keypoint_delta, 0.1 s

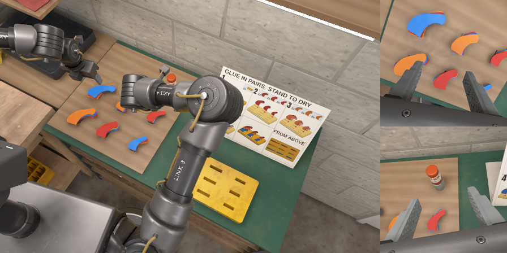R -79 830 565, 20 71 67, 96 0 -29, 70. L -365 855 620, 6 98 20, 96 0 -28, 61. Base. Camera 1116, 1 90 44, 100 -1 0

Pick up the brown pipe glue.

R500499499500501499500501499 L500499498500500501500500501 B500500500
